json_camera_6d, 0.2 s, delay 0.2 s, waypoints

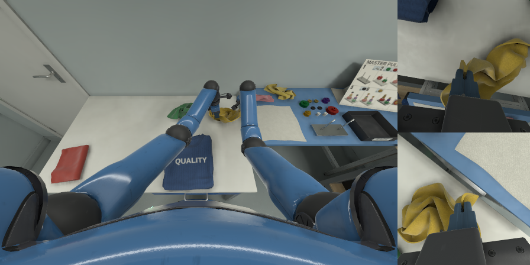R 299 -160 881, 23 30 93, 74 56 -37, 3. L 117 -108 848, 24 52 82, -3 -84 54, 4. Base. Head 0 57. Camera 1613, 0 -54 -84
{"right": {"position": [0.299, -0.160, 0.881], "rotation": [0.625, -0.775, 0.093, 0.745, 0.556, -0.368], "gripper": 0.003}, "left": {"position": [0.117, -0.108, 0.848], "rotation": [-0.970, 0.155, 0.185, -0.032, -0.842, 0.539], "gripper": 0.004}, "base": [0.000, 0.000, 0.000], "head": [0.000, 0.999]}

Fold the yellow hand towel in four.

{"right": {"position": [0.300, -0.181, 0.846], "rotation": [0.626, -0.774, 0.092, 0.743, 0.557, -0.370], "gripper": 0.000}, "left": {"position": [0.116, -0.129, 0.813], "rotation": [-0.970, 0.156, 0.184, -0.033, -0.841, 0.540], "gripper": 0.001}, "base": [0.000, -0.001, 0.000], "head": [0.003, 1.000]}
